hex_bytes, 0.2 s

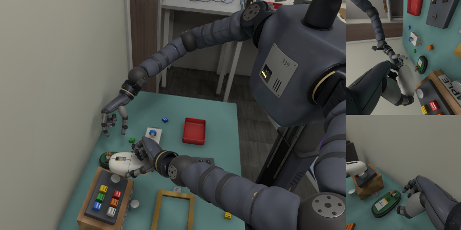R -163 710 666, 11 79 -61, -92 -15 -37, 24, tips 15 19 124, 15 74 125, 6 43 74, -10 40 66, -21 39 60. L -80 643 486, -80 60 7, -8 0 -100, 45, tips 16 -4 125, 15 -85 125, 6 -45 62, -10 -43 56, -22 -42 51. Camera 797, 4 68 74, 100 -6 0

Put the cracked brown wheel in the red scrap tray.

86487B8AC73E89397EBFB800800800800800800800800800800800800800800800800800800800800800AFD800800800800800800800800800800800800800800800
